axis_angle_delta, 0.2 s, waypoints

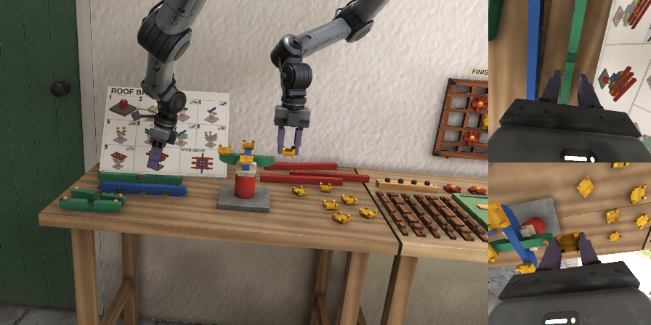R 221 -44 169, 0 0 -100, -56 -83 0, 36. L 517 246 72, 14 22 -97, 85 -53 0, 34. Base. Camera -670 707 508, 79 -53 -32, -54 -84 7

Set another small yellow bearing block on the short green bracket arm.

right position: 1.3 2.3 1.5; rotation: -0.19 -0.09 -0.98 0.7; gripper: 0.0
left position: 0.0 0.0 0.0
base: 0.0 0.0 0.0
